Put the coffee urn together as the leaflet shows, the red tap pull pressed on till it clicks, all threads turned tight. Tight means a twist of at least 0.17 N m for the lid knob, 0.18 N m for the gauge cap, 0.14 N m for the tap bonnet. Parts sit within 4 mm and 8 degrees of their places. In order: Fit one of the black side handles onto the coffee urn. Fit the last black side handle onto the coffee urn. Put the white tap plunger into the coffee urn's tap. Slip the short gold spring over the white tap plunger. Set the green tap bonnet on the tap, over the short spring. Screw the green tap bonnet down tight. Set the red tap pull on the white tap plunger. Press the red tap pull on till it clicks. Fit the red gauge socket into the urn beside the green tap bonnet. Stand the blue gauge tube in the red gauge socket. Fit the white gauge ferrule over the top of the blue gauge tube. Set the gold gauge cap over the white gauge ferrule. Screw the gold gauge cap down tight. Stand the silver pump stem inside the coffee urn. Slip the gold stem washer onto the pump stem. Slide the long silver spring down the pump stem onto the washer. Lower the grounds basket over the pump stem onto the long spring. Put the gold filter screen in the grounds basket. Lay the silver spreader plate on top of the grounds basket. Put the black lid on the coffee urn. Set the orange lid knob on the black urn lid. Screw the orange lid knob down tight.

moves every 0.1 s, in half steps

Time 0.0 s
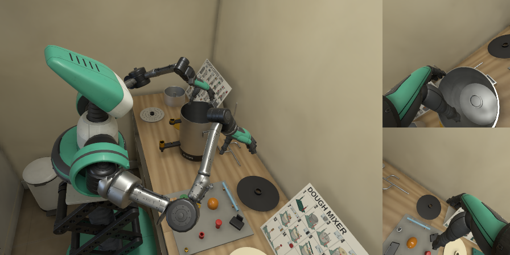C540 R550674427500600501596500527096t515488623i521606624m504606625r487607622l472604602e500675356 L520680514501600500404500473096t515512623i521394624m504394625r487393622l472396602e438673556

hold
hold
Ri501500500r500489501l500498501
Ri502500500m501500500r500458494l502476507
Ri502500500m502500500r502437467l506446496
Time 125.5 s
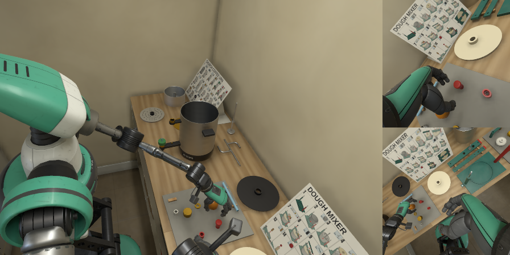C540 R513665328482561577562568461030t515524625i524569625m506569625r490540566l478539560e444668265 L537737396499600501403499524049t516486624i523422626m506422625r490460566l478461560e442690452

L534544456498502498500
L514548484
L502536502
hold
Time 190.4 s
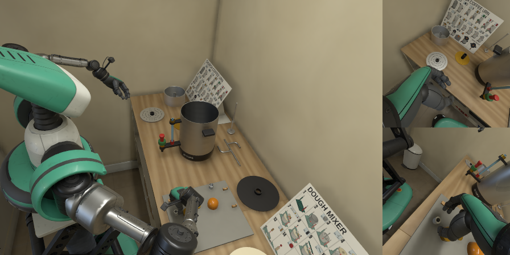C540 R495743408500600500461500592042t515518624i524575625m506575625r490540566l479539559e493651318 L419695542551566445465458416025t515473625i524433626m506433625r490460566l478461559e322625498

R500502500t500503500i500497500m500497500
R498514498t500505500i500495500m500495500
R496526498t500505500i500495500m500495500
R496540498t500504500i500495500m500495500
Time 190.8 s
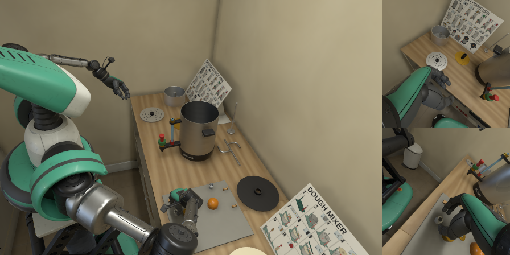C540 R495746408500600500461500592033t515523624i524571625m506571625r490540566l479539559e494652318 L419695542551566445465458416025t515473625i524433626m506433625r490460566l478461559e322625498

R498544498t500504500i500495500m500495500
R498532500t500504500i500495500m500495500
Rt499504500i500495500m500495500
R500502500t499504500i500495500m500495500
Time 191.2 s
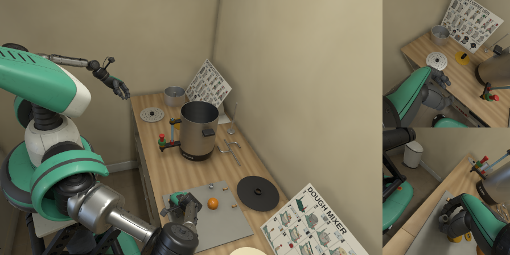C540 R495752408500600500461500592021t515528624i524564625m506564625r490540566l479539559e494655320 L419695542551566445465458416025t515473625i524433626m506433625r490460566l478461559e322625498

Rt500505500i500495500m500495500e504494506
Rt500505500i500495500m500495500
Rt500505500i500495500m500495500
Rt500501500i500498500m500499500
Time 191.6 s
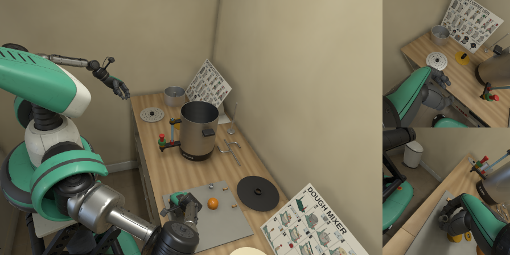C540 R495752408500600500461500592013t515531625i524559626m506559626r490540566l479539559e495654321 L419695542551566445465458416025t515473625i524433626m506433625r490460566l478461559e322625498

Rt501506498i499498499m500498498r500500499
Rt501511496i499496498m500496497r500500497l500500498
Rt501514495i499494497m499494497l501500497
Rt501513496r500500497
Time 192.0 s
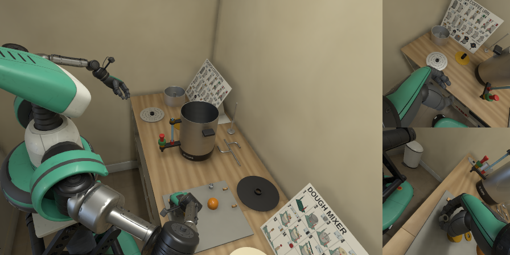C540 R495752408500600500461500592012t515533624i524559625m506559625r490540564l479539558e495654321 L419695542551566445465458416025t515473625i524433626m506433625r490460566l478461559e322625498

Rr500500497l501501497
Ri498493498m500494498r500500497
R500486500r500500497l500500498
R500464500r500500497l500500498
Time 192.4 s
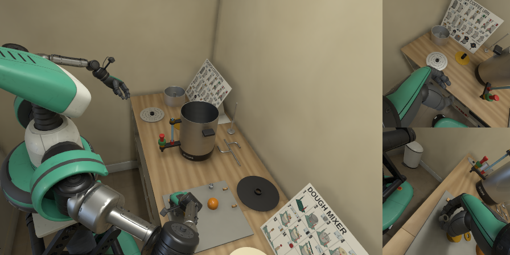C540 R495751408500600500461500592011t515533624i524559625m506559625r491540560l479540554e494654321 L419695542551566445465458416025t515473625i524433626m506433625r490460566l478461559e322625498

R500438510
R498418528500506500500r499501498l500501498
R496408554500512500500
R491412582500518500500e520456540
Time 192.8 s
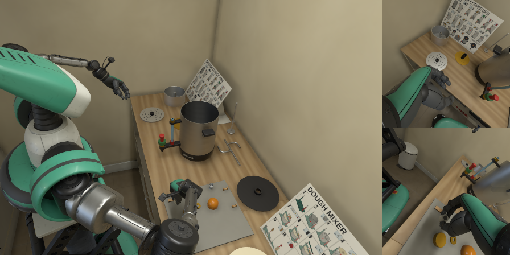C540 R494737413500600500464500593011t515533624i524559625m506558625r490541558l479541552e494648319 L419695542551566445465458416025t515473625i524433626m506433625r490460566l478461559e322625498

R489418600500520500500r500501499l500501499e528452566
R489422608500520500500e527450580
R489426610500520500500
R489426610500520500500r500501499
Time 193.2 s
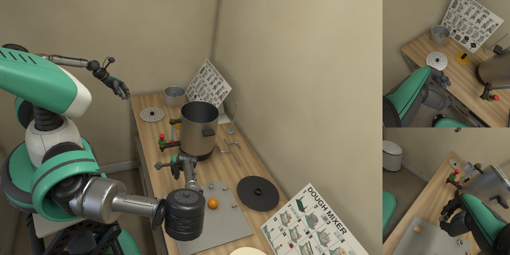C540 R492721434500600500477500597011t515533624i524559625m506558625r490541557l478542551e500639334 L419695542551566445465458416025t515473625i524433626m506433625r490460566l478461559e322626498

R487426610502520500500
R487428610502518500500e501456594
R487428612502518500500e495460596
R489428612500518500500e487458596
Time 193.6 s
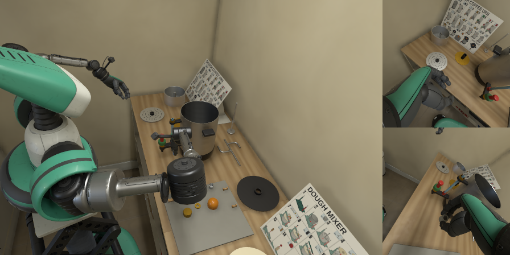C540 R489705459500600500491500600011t515533624i524559625m506558625r490542556l478542551e500630353 L419695542551566445465458416025t515473625i524433626m506433625r490460566l478461559e322625498

R489432612500518500500e481468598
R489430612502518500500e475470592
R487430612502518500500e467472594
R487432612502520500500
